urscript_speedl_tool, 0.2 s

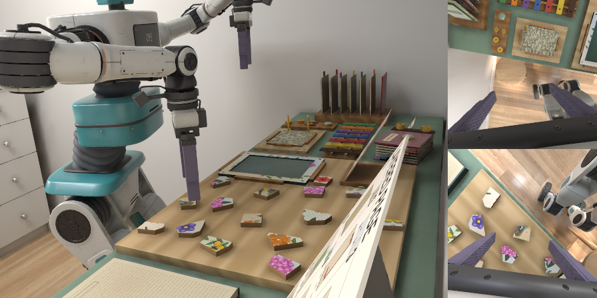R -96 333 846, 0 100 0, -17 0 99, 128. L 65 149 1450, 0 100 0, -15 0 -99, 128. Base. Camera 1203, -2 30 96, 100 7 0

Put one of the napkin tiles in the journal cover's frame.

speedl(in_tool([0.012, -0.008, 0.062, -0.02, 0.02, -0.04]), a=5) # right
rq_move(80) # right
speedl(in_tool([0.000, 0.000, 0.000, 0.00, 0.00, 0.00]), a=5) # left
rq_move(0) # left
set_base([0.000, 0.000, 0.00])
